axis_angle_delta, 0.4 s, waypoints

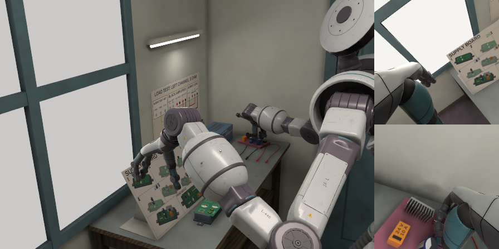R 712 -750 13, -1 0 -100, -26 -97 0, 0, tips 24 50 132, 28 72 134, 9 54 83. L 560 506 342, 0 0 -100, -100 0 0, 119, tips 21 14 152, 30 -130 154, 6 -130 154. Base. Camera -128 1399 905, 51 -80 -32, -85 -53 -3

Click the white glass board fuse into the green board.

right position: 0.1 0.0 1.8; thumb: 0.1 0.2 0.0; index: 0.0 -0.2 0.0; middle: 0.0 0.1 -0.4
left position: 0.0 0.0 0.0
base: 0.0 0.0 0.0
